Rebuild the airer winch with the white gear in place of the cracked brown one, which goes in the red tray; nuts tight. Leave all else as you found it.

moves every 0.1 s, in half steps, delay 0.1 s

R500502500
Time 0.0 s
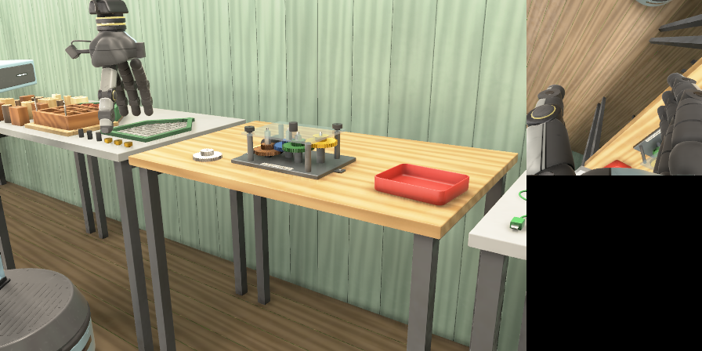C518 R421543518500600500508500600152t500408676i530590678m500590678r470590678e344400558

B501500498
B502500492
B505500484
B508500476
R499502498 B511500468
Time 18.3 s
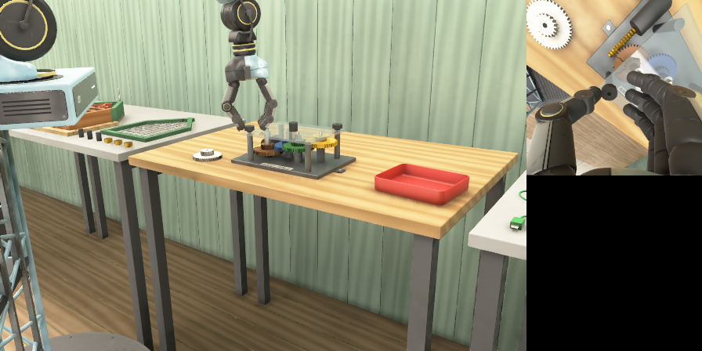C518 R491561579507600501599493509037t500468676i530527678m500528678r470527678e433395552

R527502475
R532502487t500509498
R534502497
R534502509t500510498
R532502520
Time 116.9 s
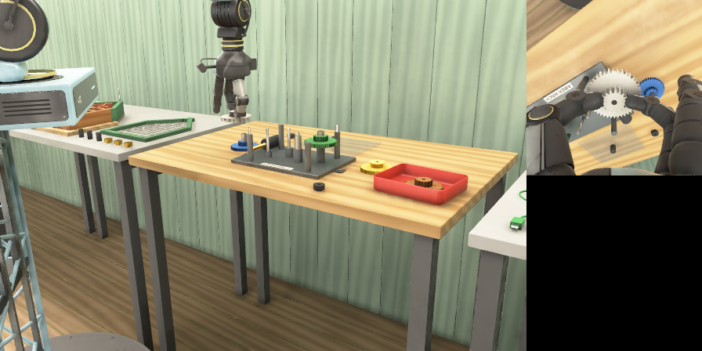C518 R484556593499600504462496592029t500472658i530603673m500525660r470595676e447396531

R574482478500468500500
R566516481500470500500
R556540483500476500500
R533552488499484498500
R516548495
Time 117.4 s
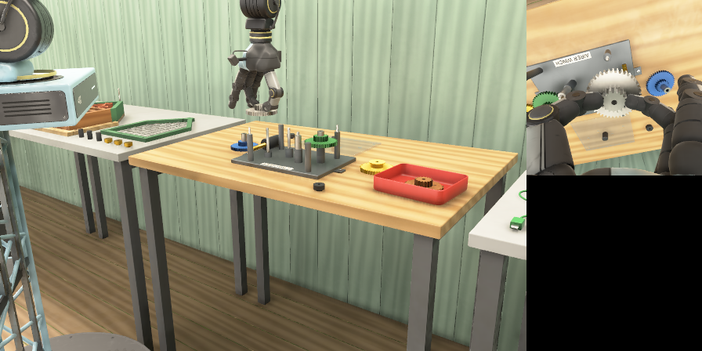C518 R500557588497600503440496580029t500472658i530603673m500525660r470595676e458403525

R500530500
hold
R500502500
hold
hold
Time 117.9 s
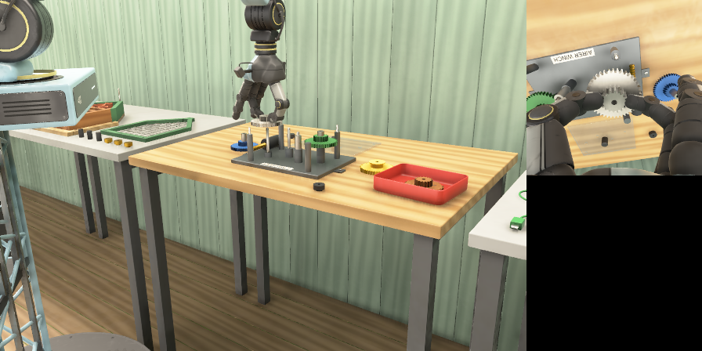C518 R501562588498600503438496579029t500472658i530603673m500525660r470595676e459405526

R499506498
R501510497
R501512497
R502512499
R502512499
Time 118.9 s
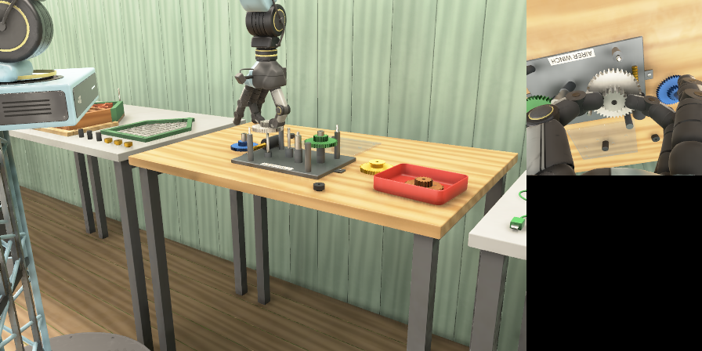C518 R502567587498600503438496579029t500472658i530603673m500525660r470595676e462408528

R499514498
R499514498
R500514500
R500514500
R500514500
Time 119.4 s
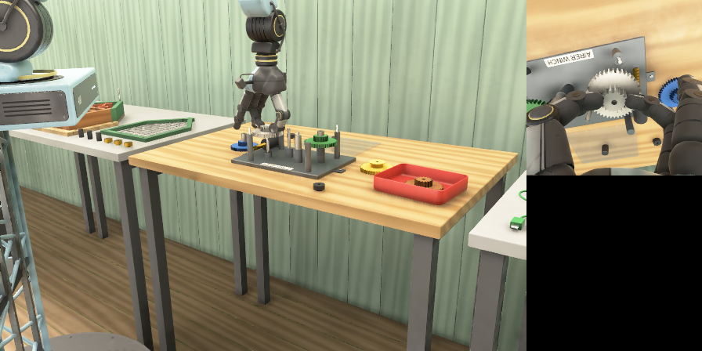C518 R501570587498600503438496579029t500472658i530603673m500525660r470595676e463410529

R502512499
R500512500
R500514500
R500514500
R500514500
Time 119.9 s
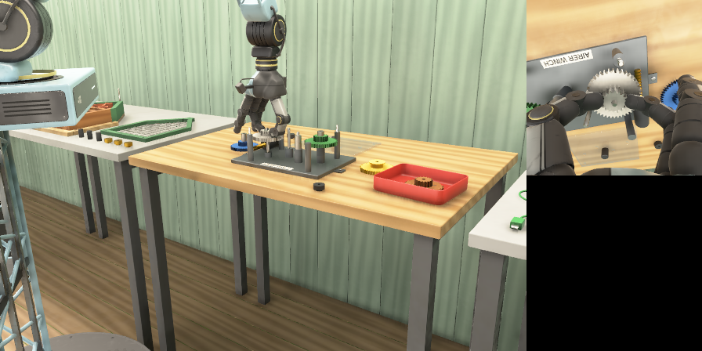C518 R502573587498600503438497579029t500473658i530603673m500525660r470595676e465412530

R500514500
R500514500
R500514500
R500512500
R500514500
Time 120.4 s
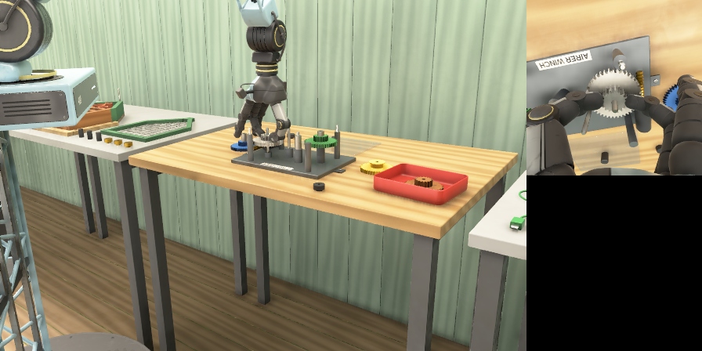C518 R502576587498600503438496579029t500472658i530603673m500525660r470595676e466413532

R500514500
R499514498
R499514498
R500514500
R500514500
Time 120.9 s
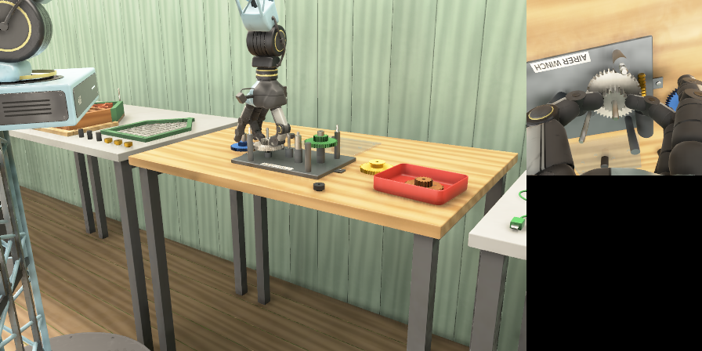C518 R501579587498600503438496579029t500473658i530603673m500525660r470595676e467415533

R502512499
R500512500
R500514500
R500514500
hold
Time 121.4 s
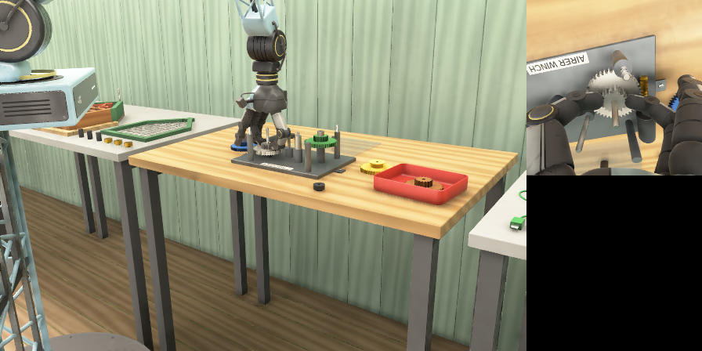C518 R502582587498600503438496579029t500473657i530603673m500525660r470595676e469417534

R500502500
hold
R499502498
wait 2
R500502500
Rt500503499m500495498
Rt500501500m500499500
Rt500499500m500501500
hold
Rt500499500
R500502500500498500500t500498500m500501500
R500498500t500496500m500504500
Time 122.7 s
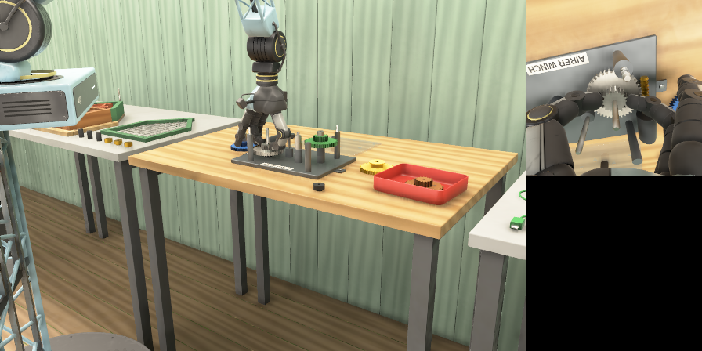C518 R502582587498600503438496579032t500471658i530603673m500527660r470595676e469417534

R500482500t500493501i500509494m500506500r500512494
R502462499t500495500i500511492r500520489
R503438498500502500500t500497500i500511492m500502500r500520488
R509428492500512500500i500512491r500516489
R525432479500530500500i500511491r500511491
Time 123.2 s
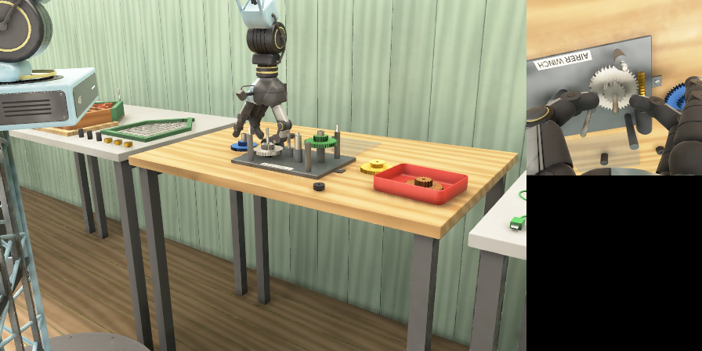C518 R502573587498600503439497579043t500466658i530614666m500532660r470614665e463410529

R542446466501550502500i500508493r500508493
R558458458501566502500i500504497
R565470453500572500500i500505496r500503498
R564496452498572501500
R557524456498564501500i500502498
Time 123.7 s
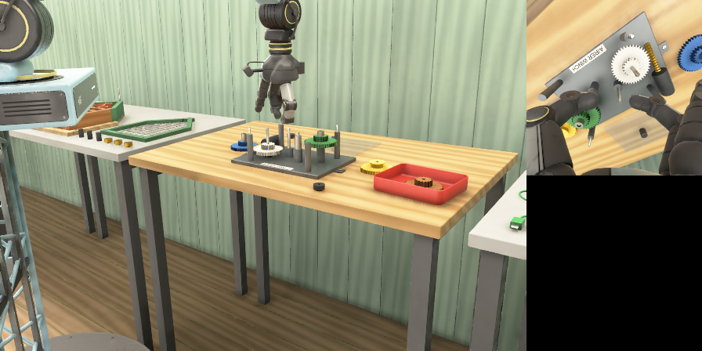C518 R514560578500600504485496599044t500465658i530624658m500532660r470625657e460405525

R542552468500546500500
R524562482499526498500
R507556493499510498500
R502540499i500503497
R500520500
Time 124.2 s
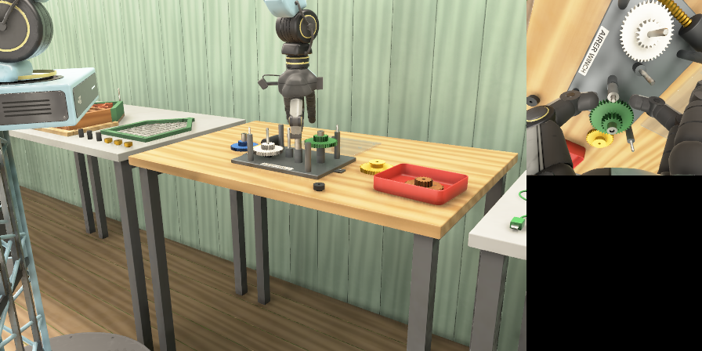C518 R522572572500600504515496599044t500465658i530622659m500532660r470625657e466413528

hold
hold
R497502499t500502500i500502498m500499500
Rt500506500m500496500
R497502499t500506500m500495500
Rt500505500i500503497m500495500
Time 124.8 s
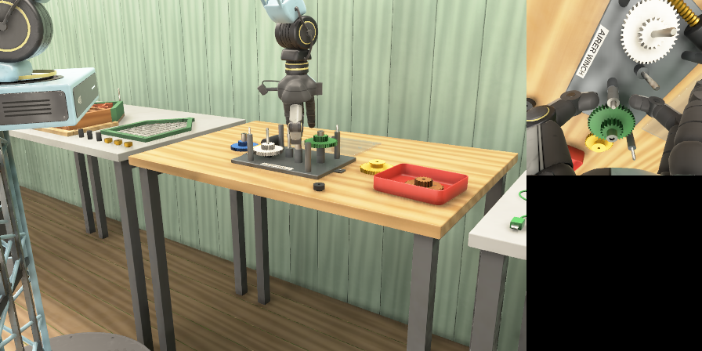C518 R522574572501600504514496599039t500468658i530621660m500530660r470625657e466413529

Rt500504500m500495500
Rm500495500
Rt500503500m500495500
Rt500503500m500495500
Rt500503500m500495500
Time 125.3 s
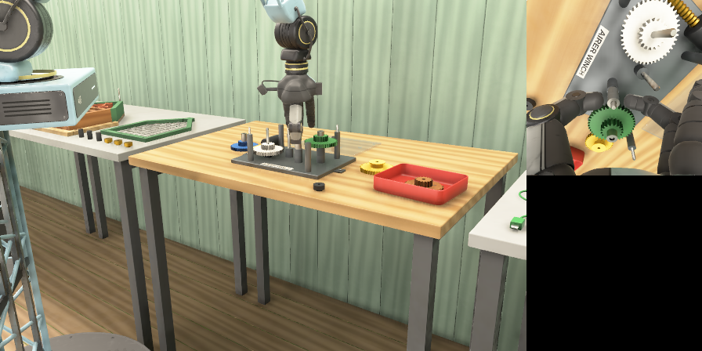C518 R522574572501600504514496599026t500473658i530621660m500523660r470625657e466413529

Rt500503500m500495500
Rt500504500m500495500
Rt500504500m500495500
Rt500504500m500495500
Rt500504500m500499500
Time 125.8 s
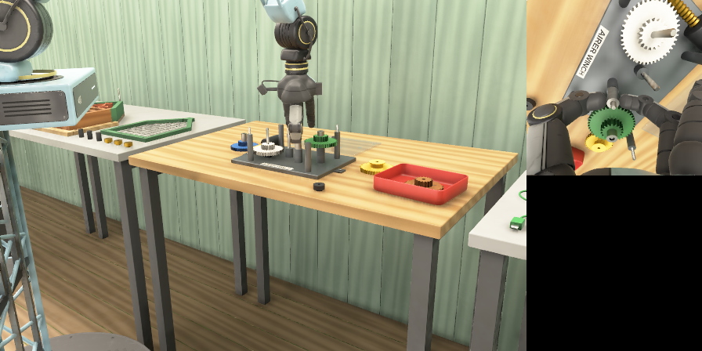C518 R522574572501600504514496599015t500478658i530621660m500516660r470625657e466413529

Rt500500499m500499499
Rt500501498i500502498m500496498r500499501
R500500500t500503497i500498501m500492496r500494505
R500496500i500494505r500491508
R500492500t500504499i500493505
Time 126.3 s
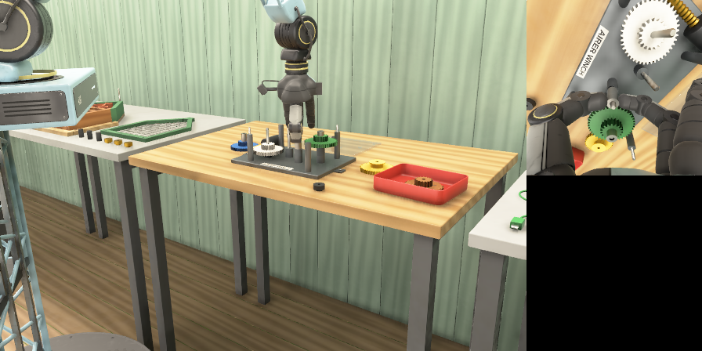C518 R522573572501600504514496599012t500479657i530616665m500514660r470620661e466413528

R499490498i500495504m500493497r500492506
R499486498i500495503r500492506
R499482498t500504498i500494504r500492506
R500472500r500492505
R500464500i500494503r500497502
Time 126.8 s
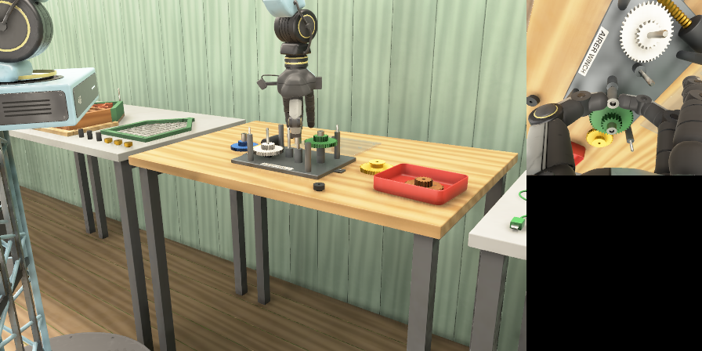C518 R522569572501600503514496599012t500479658i530607670m500515660r470608670e464410527

R502448499
R497440499500498500500i500496502r500498501
R489432509500488500500i500495503r500498501
R476436518501474502500i500494503r500498501
R461454532501454502500i500496502r500497501
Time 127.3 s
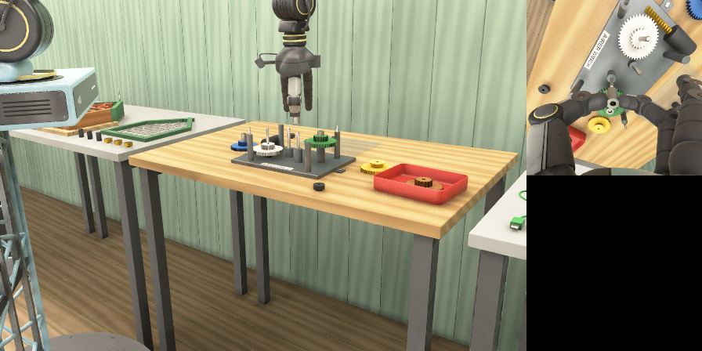C518 R519553573501600504505496600012t500479658i530600675m500514660r470605672e456401523

R448476541500438500500
R437494550500428500500i500498501r500496502
R435504551500426500500r500495502
R444524543500434500500
R453544535498448501500r500495502
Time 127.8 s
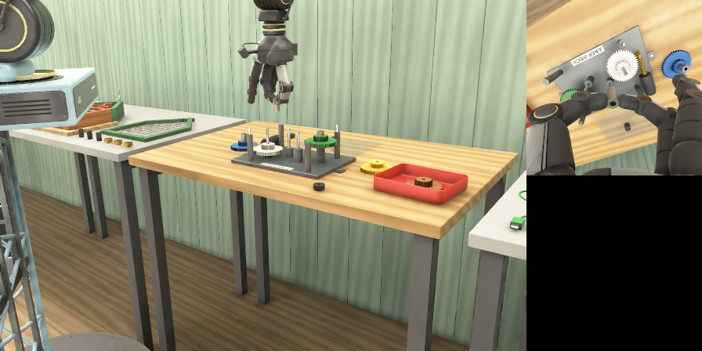C518 R505551585499600503448497586012t500479658i530596676m500514660r470598675e454400522

R472552523499468503500
R488548510501486502500
R498530501
hold
hold
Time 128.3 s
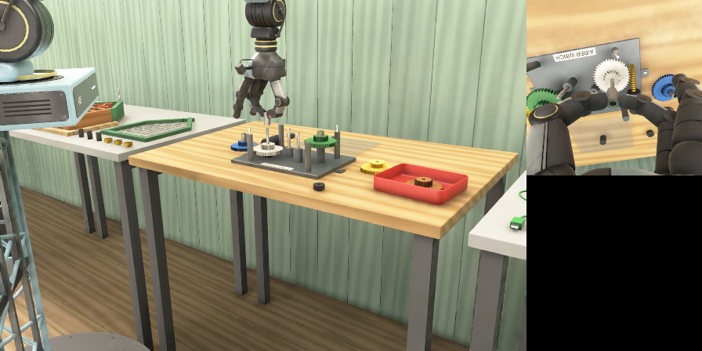C518 R501560588498600503436496577012t500479658i530596676m500514660r470596676e459404525

hold
hold
R500504500
R498506501
R497510499
R499510498
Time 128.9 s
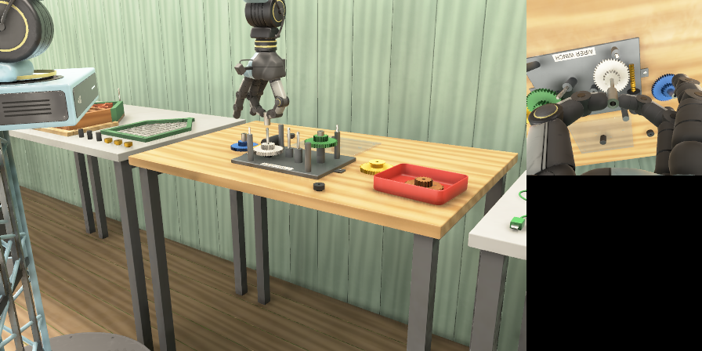C518 R501561588498600503437496577012t500479658i530596676m500514660r470596676e459405526

R499510498
R500512500
R500514500
R500514500
R499512498
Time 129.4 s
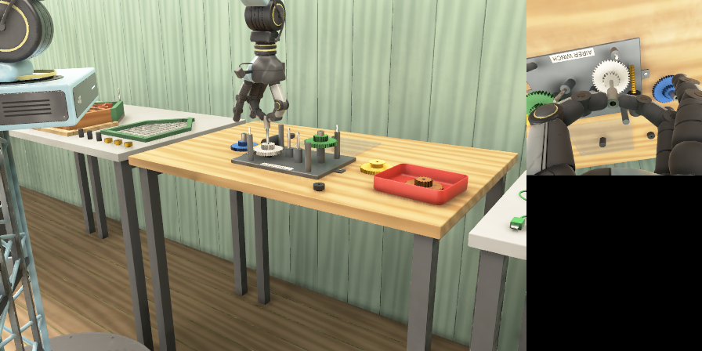C518 R501563588498600503437496577012t500479658i530596676m500514660r470596676e460406527

R499512498
R500514500
R500514500
R500512500
R500512500
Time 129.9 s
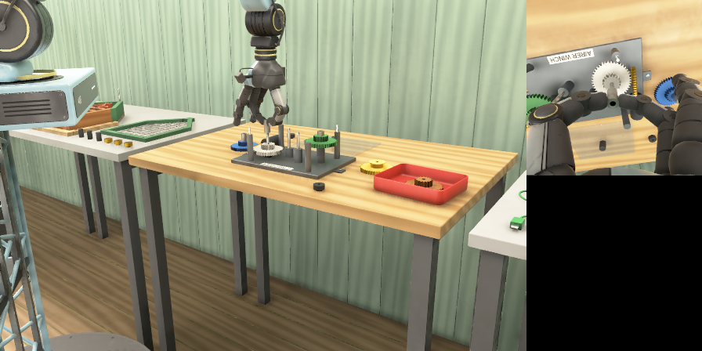C518 R501566588498600503437496577012t500479658i530596676m500514660r470596676e461408528

R500514500
R500514500
R500512500
R500512500
R500514500
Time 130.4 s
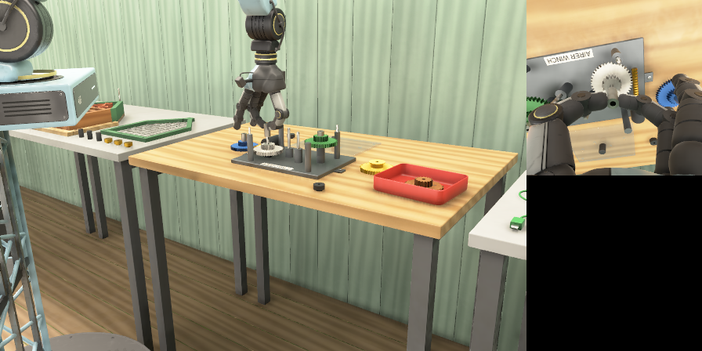C518 R501569588498600503437496577012t500479658i530596676m500514660r470596676e463409529

R500514500
R500512500
R500512500
R500512500
R499514498
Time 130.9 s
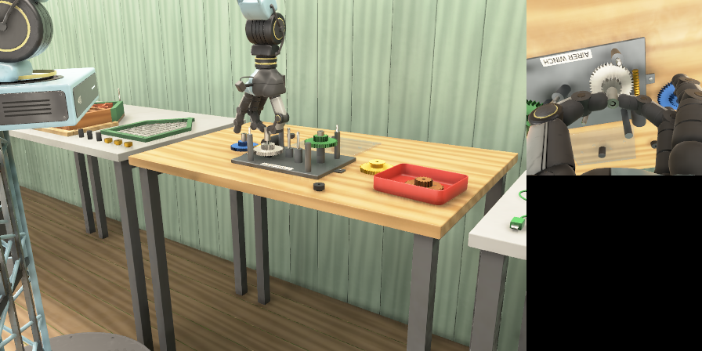C518 R501572588498600503437496577012t500479658i530596676m500514660r470596676e464411530

R499514498
R499512498
R500508500
hold
hold
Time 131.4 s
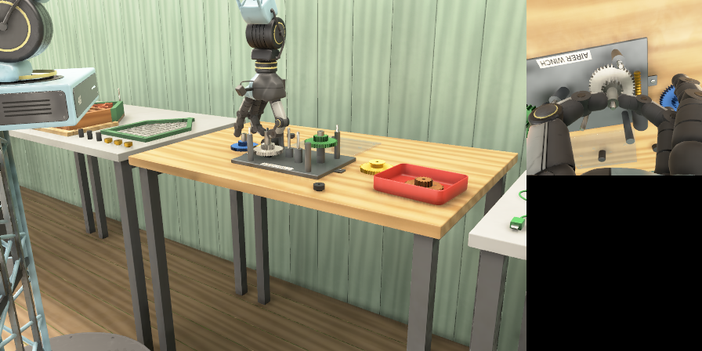C518 R501574588498600503437496577012t500479658i530596676m500515660r470596676e465412531

Rt500502499m500496498
Rt500500501m500499500
R500502500500498500500t500499500m500501500
hold
Rt500499500m500501500
Rt500498500m500501500
Rt500494500i500502499m500505500r500502499
R500500500t500490500i500515492m500512499r500514492
R500486500t500489501i500520487m500513500r500520489
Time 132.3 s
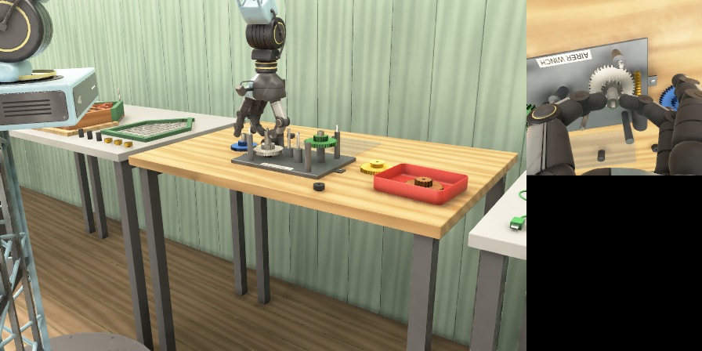C518 R501574588498600503436496577018t500476658i530596676m500517660r470596676e465412530

R498468504500504500500t500490501i500520487m500512500r500520488
R490452518500516500500t500495501i500515489r500515489
R483448537500532500500t500498500i500510492m500503500
R475466557500550500500r500505496
R467490571500562500500i500504497r500503497
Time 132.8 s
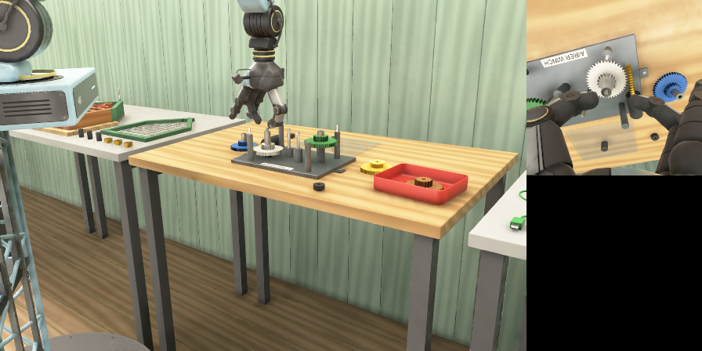C518 R499564593498600504449496586043t500465658i530621660m500532660r470619662e457405533

R462510581500570500500r500505496
R461516584500574500500r500505496
R461518584500574500500
R462520581500574500500
R464526578500568500500
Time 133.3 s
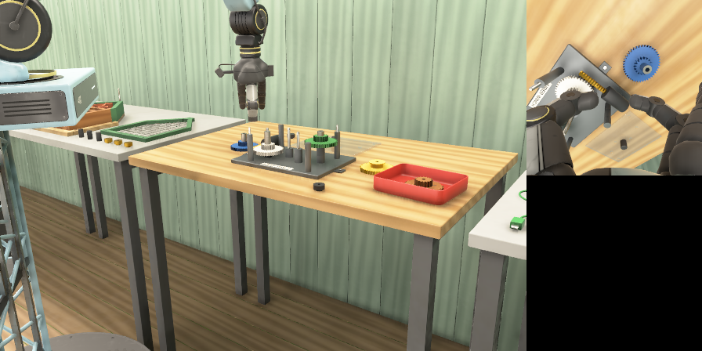C518 R489566613500600504510496599043t500465658i530625657m500532660r470623658e447407556

R470538567500558500500r500501499
R478546547500540500500
R487550525500522500500
R495536508502508499500
R500518500
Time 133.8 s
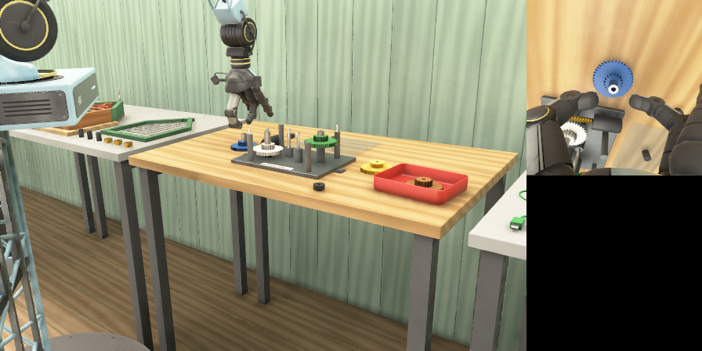C518 R483576626501600503547497588043t500465658i530625657m500532660r470625657e444414570

hold
R500502500500500500500
R500502500
hold
R499512498
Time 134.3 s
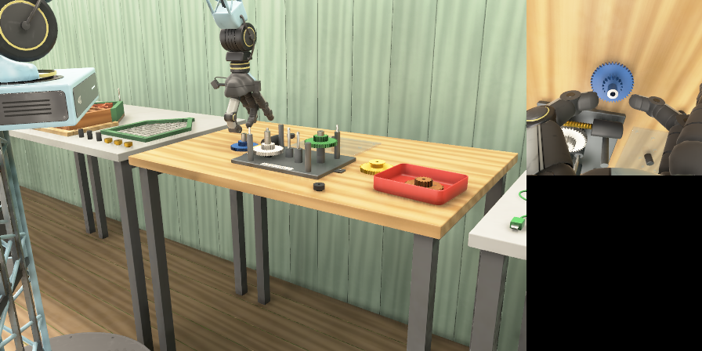C518 R484577626502600503547496588043t500465658i530625657m500532660r470625657e444414570

R500528500
R500544500
R500548500
R499542498
R500532500
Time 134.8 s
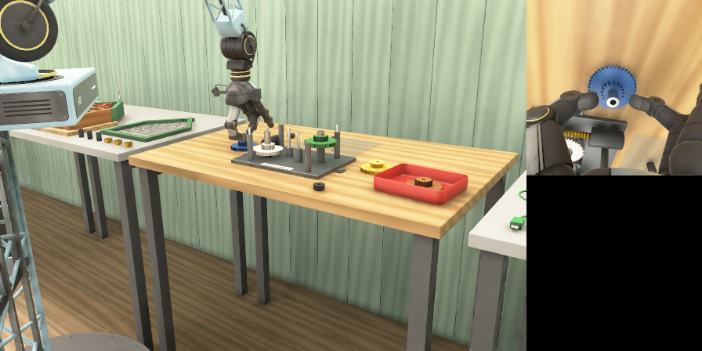C518 R483585626501600503547496588043t500465658i530625657m500532660r470625657e447420574

R500520500
hold
hold
hold
hold
